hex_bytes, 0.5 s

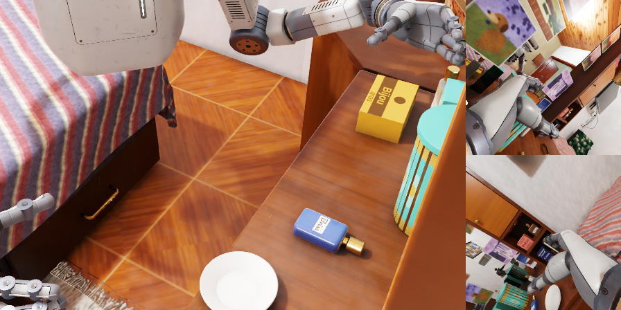R -188 470 339, 96 -2 27, 27 2 -96, 96, tips 15 -12 123, 21 106 124, 4 106 125, -13 107 122, -28 104 102. L 261 456 691, -44 -12 -89, -88 28 39, 96, tips 15 11 123, 21 -105 124, 4 -106 125, -13 -106 122, -28 -104 102. Camera 711, 0 71 71, 100 0 0

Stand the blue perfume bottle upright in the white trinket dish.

80080080080080080000080080080080080080080080080080080080080080080084784C9935A760F9EE0008017F280780080E8078008157FF80182180180181F810
